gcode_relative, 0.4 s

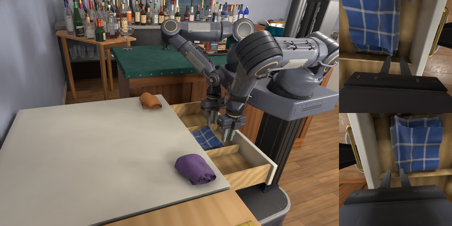R 244 -77 733, 1 10 -99, 100 -6 0, 24. L 253 63 733, 0 -5 -100, -100 7 0, 25. Base. Camera 837 680 1301, -37 -79 -49, -91 41 4

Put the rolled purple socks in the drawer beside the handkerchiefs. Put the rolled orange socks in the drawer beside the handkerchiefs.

T1 G91 G1 X12.8 Y-3.0 Z47.1
T2 G91 G1 X13.5 Y2.2 Z47.2 A0.0 B0.0 C0.0 S24.9
